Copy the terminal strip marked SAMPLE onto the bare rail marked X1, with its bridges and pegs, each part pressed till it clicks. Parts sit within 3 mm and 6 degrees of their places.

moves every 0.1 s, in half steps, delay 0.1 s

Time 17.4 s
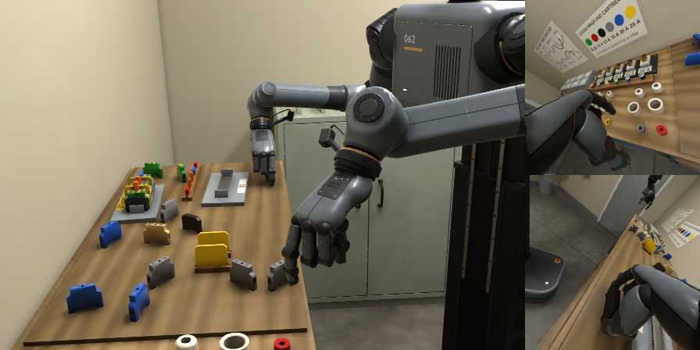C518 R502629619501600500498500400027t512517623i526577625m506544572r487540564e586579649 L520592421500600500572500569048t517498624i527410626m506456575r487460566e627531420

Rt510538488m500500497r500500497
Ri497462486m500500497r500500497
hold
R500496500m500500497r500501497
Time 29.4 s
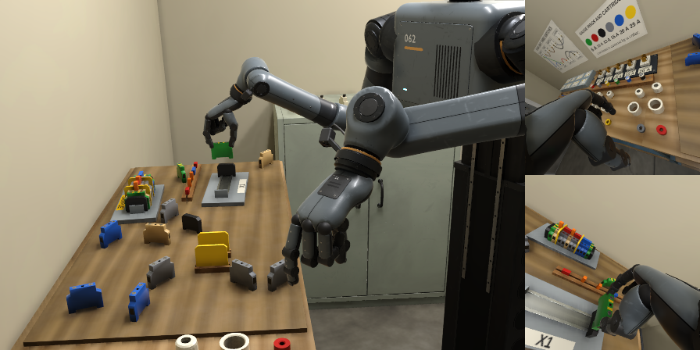C518 R471605624500600500402500522024t516518623i526572625m506545563r486543556e575595629 L520592421500600500572500569048t517498624i527410626m506456575r487460566e627530420

hold
R500504500 L500500500
hold
hold
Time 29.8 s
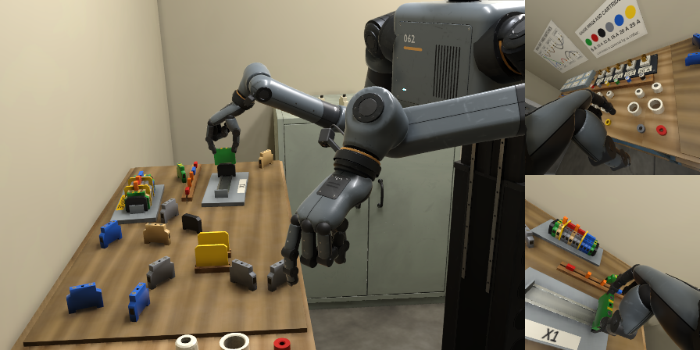C518 R471608623501600500402500522024t516518623i526572625m506545563r486543556e576595629 L520592421500600500572500569048t517498624i527410626m506456575r487460566e627530420

L500500500
hold
R500512502500500502500
R502530506500500504500
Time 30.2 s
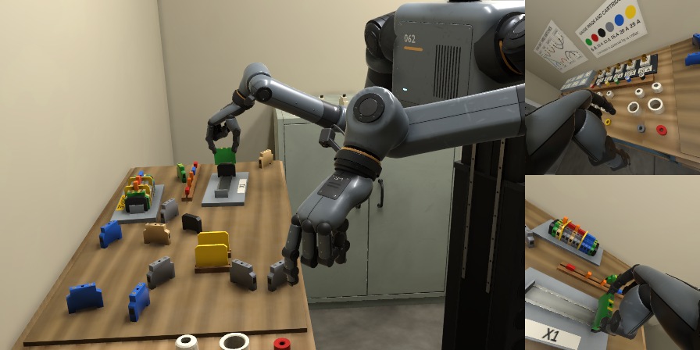C518 R471608623500600500402500522024t516518623i526572625m506545563r486543556e577595629 L519592421500600500572500569048t517498624i527410626m506456575r487460566e627530420

R504540508
R502540508
R500536506
R500528504
